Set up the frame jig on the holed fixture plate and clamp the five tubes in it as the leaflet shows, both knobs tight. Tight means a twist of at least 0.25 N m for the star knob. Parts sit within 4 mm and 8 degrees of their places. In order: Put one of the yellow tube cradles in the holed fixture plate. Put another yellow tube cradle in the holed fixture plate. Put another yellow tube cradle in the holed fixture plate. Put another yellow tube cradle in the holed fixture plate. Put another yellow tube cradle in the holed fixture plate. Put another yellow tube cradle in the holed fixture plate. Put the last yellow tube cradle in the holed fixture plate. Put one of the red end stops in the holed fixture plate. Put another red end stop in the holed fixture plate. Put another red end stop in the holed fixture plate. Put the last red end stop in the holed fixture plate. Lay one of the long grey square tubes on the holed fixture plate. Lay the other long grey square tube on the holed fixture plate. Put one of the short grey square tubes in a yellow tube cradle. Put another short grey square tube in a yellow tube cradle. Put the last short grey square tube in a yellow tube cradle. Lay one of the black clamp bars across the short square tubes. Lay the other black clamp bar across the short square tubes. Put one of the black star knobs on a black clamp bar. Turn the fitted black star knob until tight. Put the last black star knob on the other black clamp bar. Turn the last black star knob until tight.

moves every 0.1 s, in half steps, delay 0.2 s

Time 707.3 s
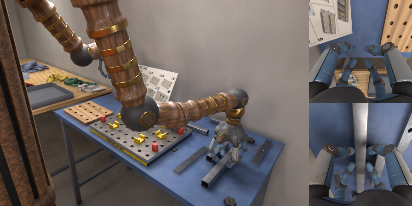C523 R581640433500600500495500600050t500465679i536500679m499535679r465500679e490560381 L425595604500600500505500400042t500531679i531500679m500470679r469500679e413542502

Rt500505497i492500496m500492496r508500496
Rt500511494i485500492m499484492r516501492
R499498498t500514493i480499490m499479490r521501490
R499494498i483497493m498482492r518502492
R499482498m496483492r516504492
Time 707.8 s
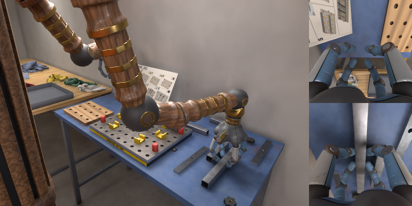C523 R581640433500600500494500600042t500468678i531501677m501531678r469499678e490560381 L425595604500600500505500400042t500531679i531500679m500470679r469500679e413542502

R498466499500504500500i485494493m494484492r514506493
R492448502500512500500i485493493
R483432506500520500500
R462426514500526500500i485492493m493485493r514508493
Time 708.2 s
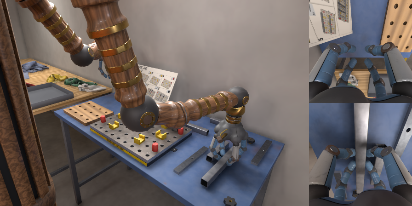C523 R581637433500600500496500600039t500470678i529503677m503528677r472497677e490560381 L425595604500600500505500400042t500531679i531500679m500470679r469500679e413542501

R440430522500532500500
R421448531500534500500t500512494i485490492r514509493
R410464536500534500500
R404478537501534502500i485489492m492484492
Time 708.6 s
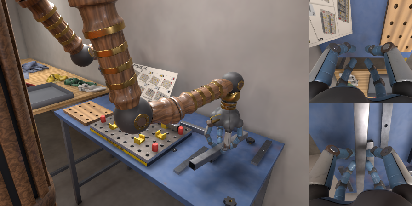C523 R573623436501600500515500599039t500470678i529503677m503528677r472497677e484561379 L425595604500600500505500400042t500531679i531500679m500470679r469500679e413542501

R404486535501536502500
R404494535501536502500i485488492m491484492r514510493
R404496537501534502500
R402496538500534500500
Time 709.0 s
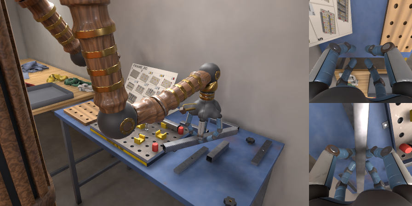C523 R552618444501600500541500591039t500470678i529503677m503528677r472497677e474563376 L425595604500600500505500400042t500531679i531500679m500470679r469500679e413542502

R402496536500534500500i485487492m490485492r514511493
R404498535501534502500
R404498535502534501500
R404496535502534501500t501512494m488485492r514512492
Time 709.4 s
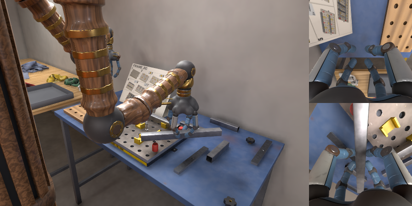C523 R530618453501600499564500577039t500470678i529502677m503528677r472497677e466564372 L425595604500600500505500400042t500531679i531500679m500470679r469500679e413542502

R404496535501534502500
R404496537501534502500
R404496537502536501500
R404496535502536499500t501512494m487484491r515513492
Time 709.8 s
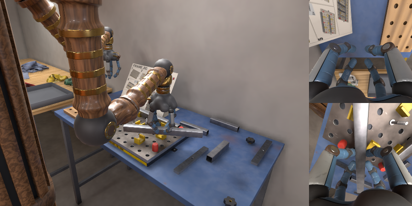C523 R509618461501600499582500557039t500470678i529502677m503528677r472497677e462564369 L425595604500600500505500400042t500531679i531500679m500470679r469500679e413542502

R406496535500534500500
R408498534501532502500
R411500531502532501500
R422500526502530501500
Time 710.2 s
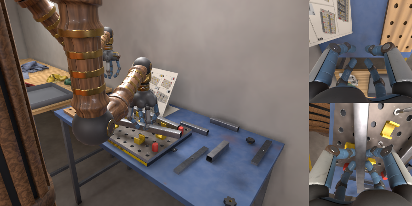C523 R487618470501600499595499532039t500470678i529502677m502528677r472497677e461564370 L425595604500600500505500400042t500531679i531500679m500470679r469500679e413542502

R436502523502524501500
R455504516501516502500
R471504508501510502500
R488500503502506501500
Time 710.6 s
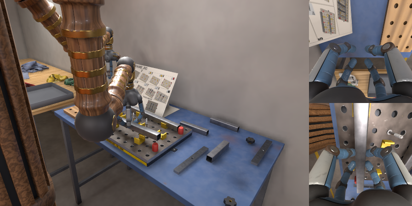C523 R470620477501600500600499510039t500470678i529502677m502528677r472497677e462564374 L424595604500600500505500400042t500531679i531500679m500470679r469500679e413542502

hold
hold
hold
hold
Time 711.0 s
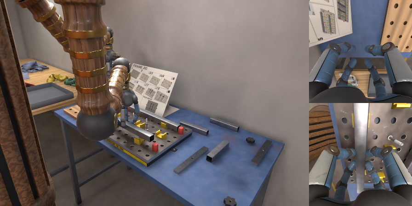C523 R465621478501600500600499505039t500470678i529502677m502528677r472497677e462564375 L425595604500600500505500400042t500531679i531500679m500470679r469500679e413542502

hold
hold
R501496496
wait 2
R501494498
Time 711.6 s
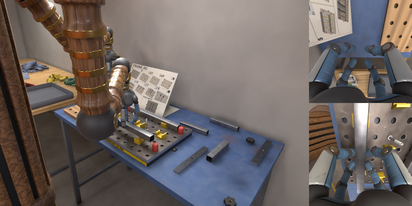C523 R466621478500600500600500505039t500470678i529502677m502528677r472497677e462564374 L425595604500600500505500400042t500531679i531500679m500470679r469500679e413542502

Rt501513494m487485492r515513493
R501496498
R501502498
R501504498
R501504498
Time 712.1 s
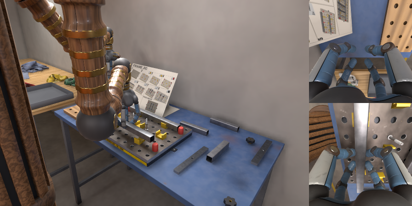C523 R466621478500600500600500505039t500470678i529502677m502528677r472497677e462564375 L425595604500600500505500400042t500531679i531500679m500470679r469500679e413542502

R501506498t501513494r515513492
R499510496t501513494
R499512496t501513494
R499512498t501513494
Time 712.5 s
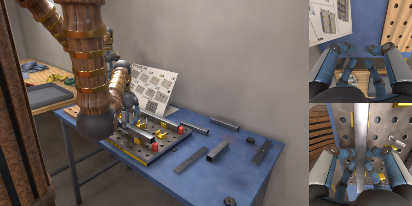C523 R466624479500600500600500505039t500470678i529502677m502528677r472497677e462564374 L425595604500600500505500400042t500531679i531500679m500470679r469500679e413542502

R501514498501498502500t501513493
R501516498t501514493
R501516496t501513493
Rt501513493
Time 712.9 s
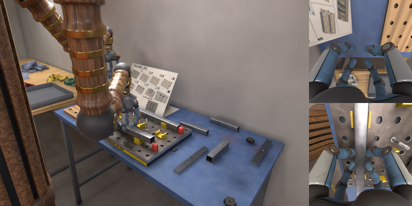C523 R466627479500600499600500506038t500470678i529502677m502528677r472497676e462564375 L424595604500600500505500400042t500531679i531500679m500470679r469500679e413542502

Rt500511495i484498493m498484493r516503493
hold
hold
R501502496i486495493m495486493
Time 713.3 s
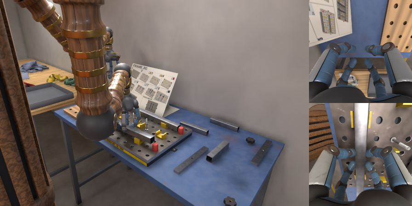C523 R466627479500600500600500506037t500470677i528504677m504527676r473496676e462564375 L424595604500600500505500400042t500531679i531500679m500470679r469500679e413542502

R501492496i486493493m494486494r513506494
R501484498
R501478498
R499474496t500512495i486492493m493486493r514507493
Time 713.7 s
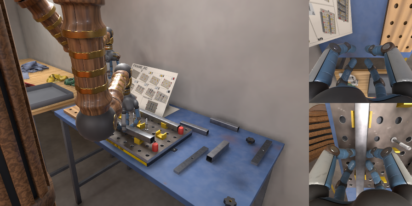C523 R466626478500600500600500506036t500470677i527505676m505526676r474495676e462564374 L425596604500600500505500400042t500531679i531500679m500470679r469500679e413542502

R499476496
R499484498
R501492498
Ri486491493m492486493r514508493
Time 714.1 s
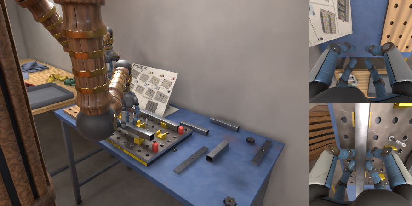C523 R466623478500600500600500506036t500471678i528505677m505526676r474495676e462564374 L425595604500600500505500400042t500531679i531500679m500470679r469500679e413542502

hold
hold
R499496496500498500500i486490493m492486493
R497496497502496499500
hold
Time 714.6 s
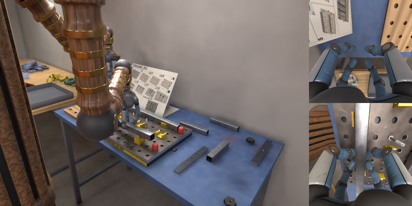C523 R466623478500600500600500506036t500471678i527505677m505526676r474495676e462564375 L425595604500600500505500400042t500531679i531500679m500470679r469500679e413542502

R499498498i486489493m491486493r514509493
R501506498
R501512498
R499512496t500512494i486488493m490486493r514510493
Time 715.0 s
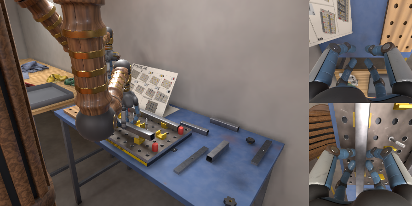C523 R466623479500600500600500507036t500470678i527505677m505526676r474495676e462564374 L425595604500600500505500400042t500531679i531500679m500470679r469500679e413542502

R499512496
R499514496
R501512498i486487493
R501506498
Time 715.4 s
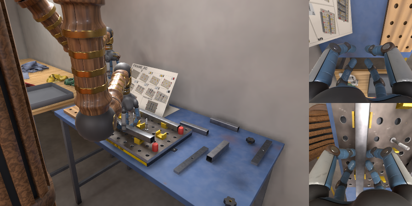C523 R466627478500600500600500507036t500471678i528505677m504527676r474495676e461564374 L425595604500600500505500400042t500531679i531500679m500470679r469500679e413542502

Ri486486493m490485492
R499496498499500498500
Ri487485493r515511492
R499500496t500508496i489494495m492488494r511508494
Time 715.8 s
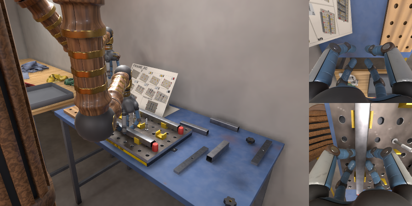C523 R466629478499600501600501507036t500471677i527505677m504527677r473496677e461564374 L425595604500600500505500400042t500531679i531500679m500470679r469500679e413542502

Rt500503498i496496498m497496498r504503498
Rt500499500i501500500m500501500r499500500
R501498498t500498500i501499500m500501500r499500500
Rt500498500i502499500m499502500r498500500
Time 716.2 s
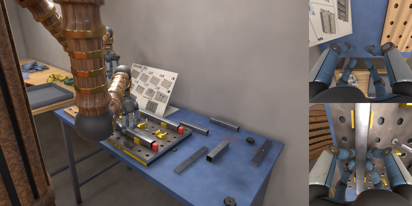C523 R466629478500600501600500507038t500470677i528506677m505528677r473496677e461564373 L425595604500600500505500400042t500531679i531500679m500470679r469500679e413542502

Rt500498500i502499500m499502500r497501500
Rt500494500i507498500m498507500r493502500
Rt500492501i509496501m497509501r489504501
Rt500493501i508496502m497508501r492504502
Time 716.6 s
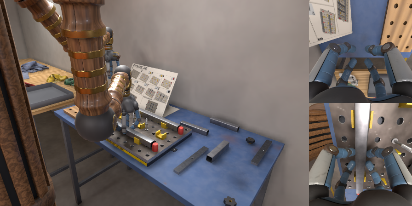C523 R466629479500600500600500507043t500467677i530505677m504530677r470495677e461564374 L425595604500600500505500400042t500531679i531500679m500470679r469500679e413542502

Rt500497501
R499498496i502498501m498502501
hold
R499496498
R499482498
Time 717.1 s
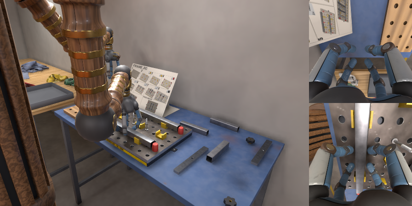C523 R466629479500600500600500507059t500460679i539501678m501539678r461499679e461564374 L425595604500600500505500400042t500531679i531500679m500470679r469500679e413542502

R503470497500498500500
R519464493500492500500r499500500
R538466488500484500500
R561476482500474500500
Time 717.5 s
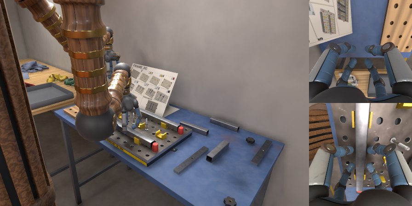C523 R466625479500600500600500508060t500460679i539500678m500539679r461500679e461564374 L425595604500600500505500400042t500531679i531500679m500470679r469500679e413542502

R583488477498466501500
R592496474498464501500
R597498475499464498500
R595500475499464498500
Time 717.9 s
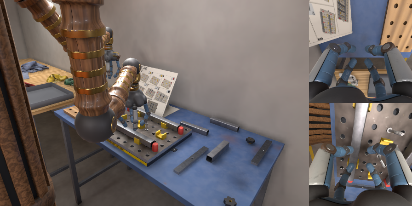C523 R482620475500600500595500530060t500460679i539500678m500539679r460500679e462564373 L425595604500600500505500400042t500531679i531500679m500470679r469500679e413542502

R595500475499464498500
R594502474499464498500
R592502474499464498500
R592502474499464498500
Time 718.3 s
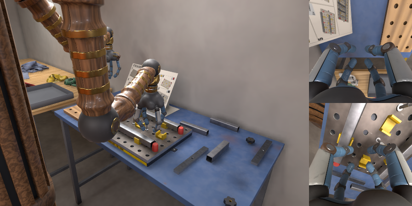C523 R501620470500600500585500553060t500460679i539500678m500539679r460500679e464564373 L425595604500600500505500400042t500531679i531500679m500470679r469500679e413542502

R594502474499464498500
R595502475499464498500
R593502476498464501500
R592502474498464501500
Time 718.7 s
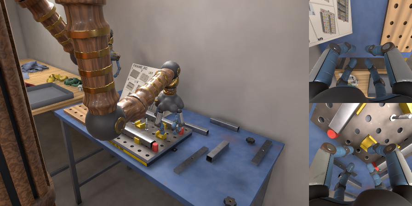C523 R522621465500600500566500575060t500460679i539500678m500539679r460500679e468564375 L425595604500600500505500400042t500531679i531500679m500470679r469500679e413542502

R594502474499464498500
R594502474501464498500
R592502474499464498500
R592504474499464498500
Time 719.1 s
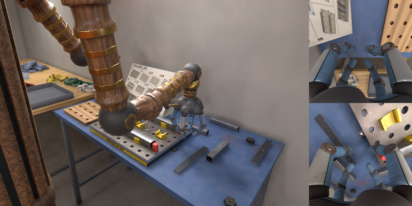C523 R543622460500600499543501590060t500460679i539500678m500539679r460500679e476562380 L425595604500600500505500400042t500531679i531500679m500470679r469500679e413542502

R593504476499464498500
R589506477499466498500e558484516
R579506478499470498500
R559510481499476498500
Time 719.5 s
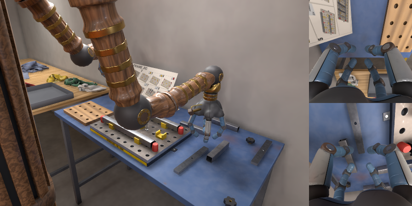C523 R567624454500600499512501599060t500460679i539500678m500539679r460500679e490559385 L425595604500600500505500400042t500531679i531500679m500470679r469500679e413542502

R536510489499484498500
R515504494501492498500
R501500498
hold
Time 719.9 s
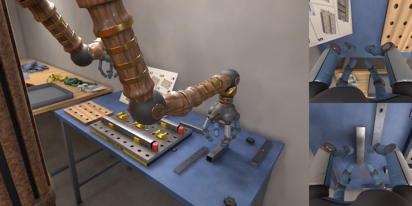C523 R578626451500600499496501600060t500460679i539500678m500539679r460500679e496557387 L425595604500600500505500400042t500531679i531500679m500470679r469500679e413542501

hold
hold
hold
hold
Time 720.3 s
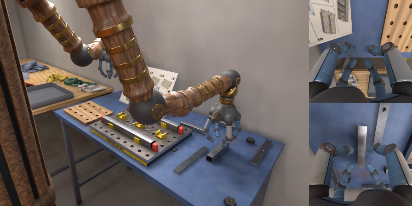C523 R578626451501600499495501600060t500460679i539500678m500539679r460500679e495557386 L425595604500600500505500400042t500531679i531500679m500470679r469500679e413542501

R498498499
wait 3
R498516501501502502500
R498532501
R498542501500504500500
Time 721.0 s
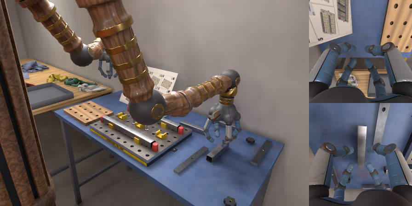C523 R578626451501600499495501600060t500460679i539500678m500539679r460500679e495557386 L425595604500600500505500400042t500531679i531500679m500470679r469500679e413542501

R498544501
R498538499502502499500
R498528499
R498514499
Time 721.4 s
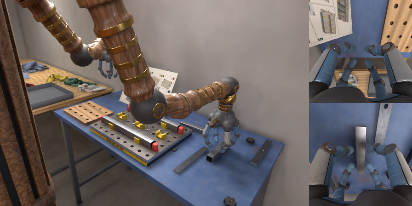C523 R578635451500600499498501600060t500460679i539500678m500539679r460500679e496557387 L425595604500600500505500400042t500531679i531500679m500470679r469500679e413542501

R499502498
hold
Rt500502500i498500500m500497500r503500500
Rt500505500i496500500m500495500r505500500
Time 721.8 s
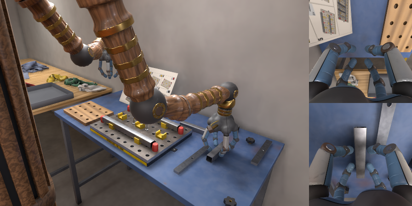C523 R578639451500600500498500600060t500460679i539500678m500539679r460500679e496557387 L425595604500600500505500400042t500531679i531500679m500470679r469500679e413542501

Rm500495500
Rt500505500i496500500m500495500r505500500
Rt500504500i496500500m500495500r505500500
Rt500504500i496500500m500494500r505500500
Rt500499500i496500500m500500499r505501500
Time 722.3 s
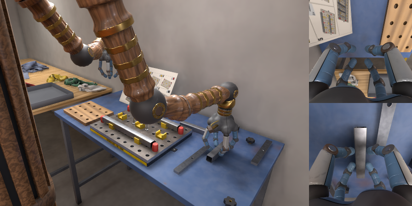C523 R578639451500600500498500600050t500465679i535500679m500535679r465500679e496557387 L425595604500600500505500400042t500531679i531500679m500470679r469500679e413542501

Rt500502499i498500499m499496498r503501499
Rt500506497i493499496m499490495r508501496
Rt500510496i488499495m499485494r513501494
R498496499t500510496i487499494m499484493r514501493
R498482499m498486494
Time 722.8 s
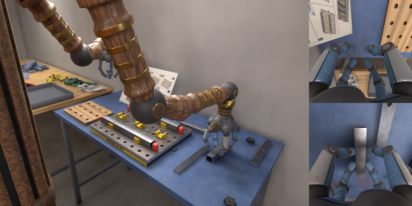C523 R578639451500600500498500600043t500468678i531501678m502531678r469499678e496557387 L425595604500600500505500400042t500531679i531500679m500470679r469500679e413542501

R498466499i488497495m496488495r512503494
R494446500i489496495
R482430503i489495495r511505495
R457426511501498502500
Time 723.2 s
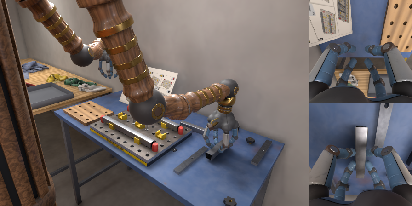C523 R578635451500600500498500600040t500469678i530502677m502529678r471497678e495557387 L425595604500600500505500400042t500531679i531500679m500470679r469500679e413542501

R433430519
R413446524498498501500
R402464527i489494495m495488495r511506495
R394480529
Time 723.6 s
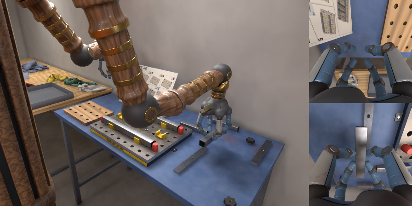C523 R567619455500600500497500600040t500469678i530502677m502529678r471497678e490559385 L425595604500600500505500400042t500531679i531500679m500470679r469500679e413542501

R394488531i489493495m494488495
R394496531501498502500
R394498529
R395500527
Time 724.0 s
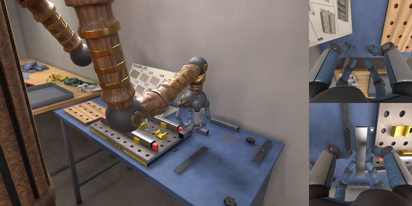C523 R544615462501600500497500600040t500469678i530502677m502529678r471498678e479562382 L425595604500600500505500400042t500531679i531500679m500470679r469500679e413542502

R400500528i489492495m493488495r511507495
R411504523
R426504519501498502500
R448506514
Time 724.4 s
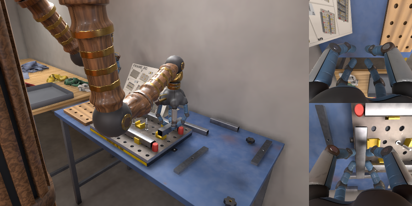C523 R521616469500600500496500600040t500469678i530502677m502529678r471498678e471563378 L425595604500600500505500400042t500531679i531500679m500470679r469500679e413542502

R467508509t500509496i489491495m492489495r511508495
R484504502
R496500499
hold
